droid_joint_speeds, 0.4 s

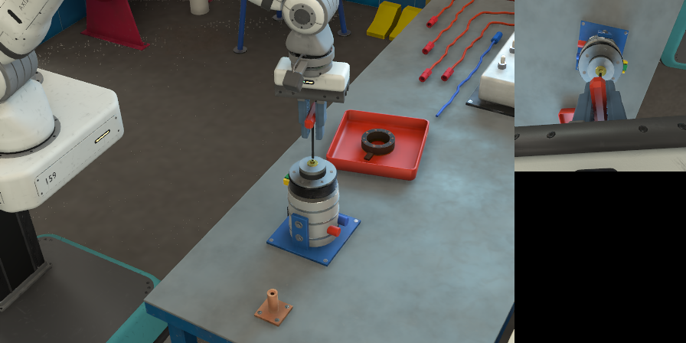R joints -9 36 76 0 68 -96, 676 99 227, 0 0 -100, -97 -26 0, 13. Torso joints 376. Camera 1184 -835 971, -44 66 -61, 86 51 -6

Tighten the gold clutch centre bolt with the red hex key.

[-0.01, 0.00, 0.01, -0.02, 0.00, -1.89, 1.00, 0.000]
